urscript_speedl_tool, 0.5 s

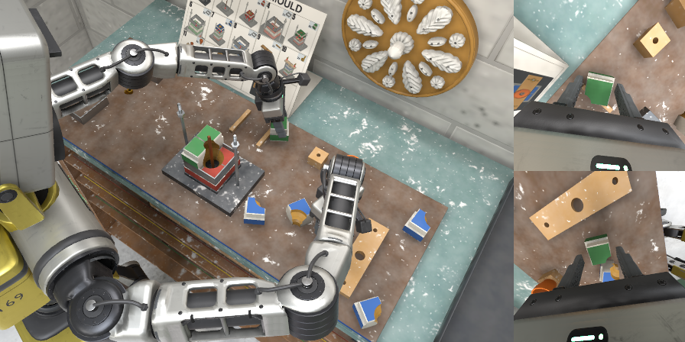R 169 946 471, 0 100 -1, -75 -1 -66, 59. L 72 978 781, 26 96 -2, -6 0 -100, 59. Base. Camera 1893, 0 84 54, 100 0 0

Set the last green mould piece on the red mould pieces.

speedl(in_tool([0.000, 0.000, 0.000, 0.00, 0.00, 0.00]), a=5) # right
rq_move(118) # right
speedl(in_tool([0.002, 0.000, -0.014, 0.00, 0.00, 0.00]), a=5) # left
rq_move(181) # left
set_base([0.000, 0.000, 0.000])
